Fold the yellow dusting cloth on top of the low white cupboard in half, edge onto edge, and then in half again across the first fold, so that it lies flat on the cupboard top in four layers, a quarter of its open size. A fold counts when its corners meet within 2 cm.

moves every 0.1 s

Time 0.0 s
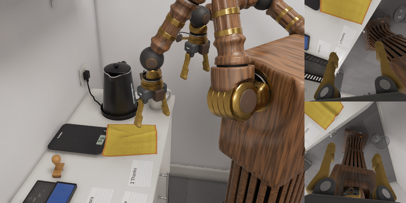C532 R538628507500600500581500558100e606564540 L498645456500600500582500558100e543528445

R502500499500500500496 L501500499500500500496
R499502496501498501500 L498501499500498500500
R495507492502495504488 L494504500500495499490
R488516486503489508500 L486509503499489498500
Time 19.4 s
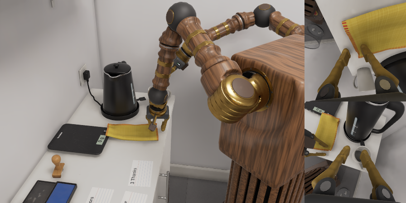C532 R505651544434575502503500600029e615585554 L503693508500594534400500499030e523567481

L503505498500500500494
L502504497
L501504497500500499492
L500504497
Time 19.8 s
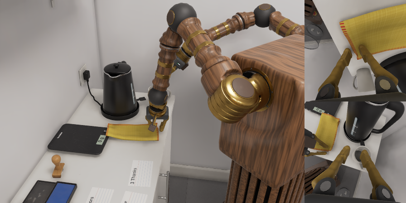C532 R505651544434575502503500600029e615585554 L502693508499594534400500499018e524567481

L500504497500500499482
L497505497
L495505497
L496504497
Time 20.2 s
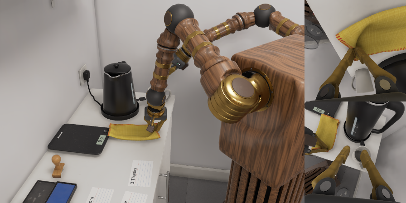C532 R505651544434575502503500600029e615585554 L500693508499594535400500499000e521568480

hold
L502500496
L503497495
L503494491
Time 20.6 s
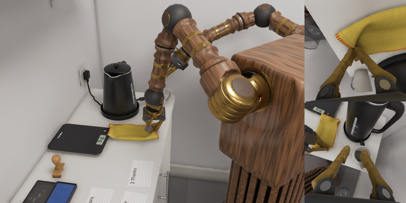C532 R505651544434575502503500600029e615585554 L499693507500594534400500499000e520567480

L503492487
L504494486
L503497488
L503499492
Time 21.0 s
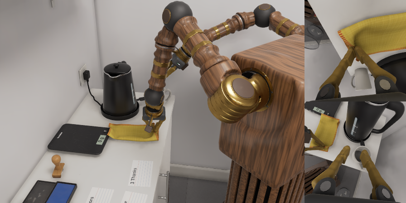C532 R505651544434575502503500600029e615585554 L499691504500594534400500499000e520565479

hold
hold
hold
hold
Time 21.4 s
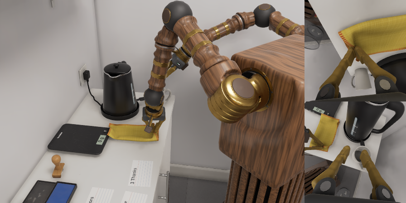C532 R505651544434575502503500600029e615585554 L499691503500594534400500499000e520565478

hold
L504501498
hold
hold
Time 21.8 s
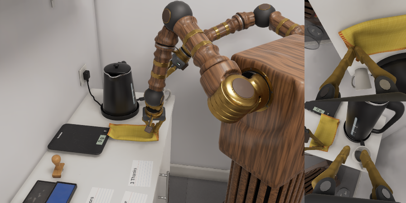C532 R505651544434575502503500600029e615585554 L499691503500594534400500499000e520565478

L504501497
hold
hold
hold
